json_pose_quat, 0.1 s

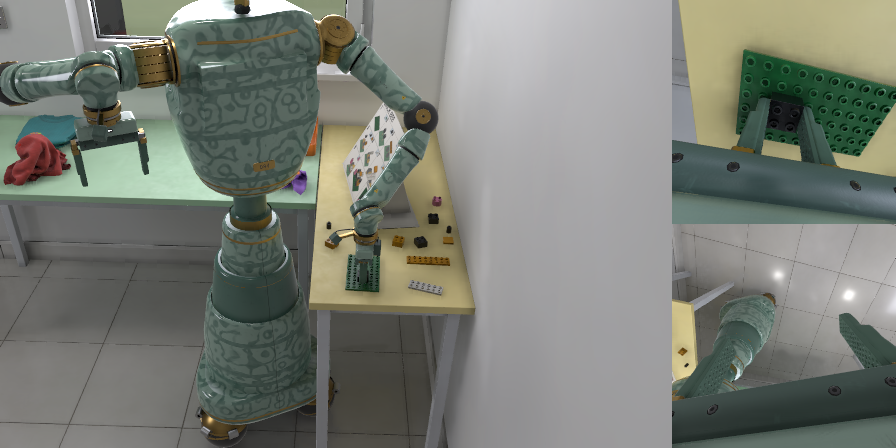R 361 -391 527, 1 0 -100, 0 -100 0, 110. L 301 229 26, 1 0 -100, -88 48 -1, 30. Base. Camera 1621 -495 1233, -74 36 -57, 42 91 2
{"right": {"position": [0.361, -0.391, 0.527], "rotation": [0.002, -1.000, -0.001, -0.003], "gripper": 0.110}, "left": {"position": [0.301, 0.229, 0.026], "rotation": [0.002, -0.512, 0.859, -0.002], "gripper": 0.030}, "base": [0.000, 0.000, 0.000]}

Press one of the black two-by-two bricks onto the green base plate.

{"left": {"position": [0.301, 0.228, 0.027], "gripper": 0.047}}
